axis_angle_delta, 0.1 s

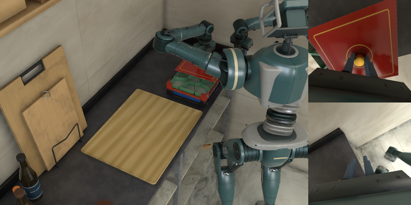R 416 37 165, 27 -27 -92, -76 -65 -3, 22. L 390 255 135, 0 -1 -100, 43 -90 0, 29. Base. Camera -1218 659 1301, 74 -7 -66, -9 -100 0

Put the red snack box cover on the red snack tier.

right position: 0.0 0.0 0.0; rotation: -0.66 0.68 0.31 0.1
left position: -0.8 0.6 0.1; gripper: 0.0
base: 0.0 0.0 0.0
